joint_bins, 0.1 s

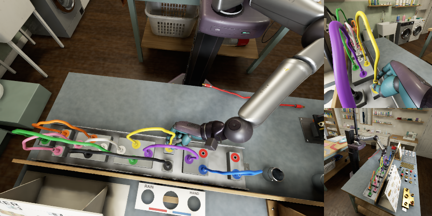R joints -36 89 -67 75 24 47 140, 640 -171 945, 49 -42 -76, -64 -77 0, 2, tips 16 35 124, 16 60 125, 6 45 63, -10 43 56, -22 42 51. Torso joints 802. Base. Camera 750 -195 1506, -41 -5 -91, -13 99 1

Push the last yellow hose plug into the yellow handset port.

128 128 128 128 128 128 128 0 128 128 128 128 128 128 128 128 128 128 128 128 128 128 128 128 128 128 128
